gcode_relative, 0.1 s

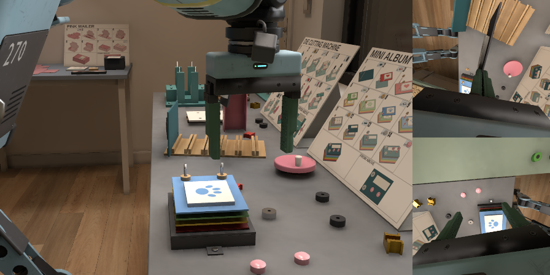R 478 -293 179, 1 -1 -100, -98 -18 -1, 90. L 522 141 251, -23 -12 -97, 97 -3 -22, 2. Base. Camera 374 -842 348, 8 96 -27, 100 -8 0

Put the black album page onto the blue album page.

T1 G91 G1 X-5.9 Y10.1 Z11.4 A0.0 B0.2 C2.8 S89.8
T2 G91 G1 X-4.3 Y-20.1 Z0.6 A-2.1 B5.2 C2.7 S0.0
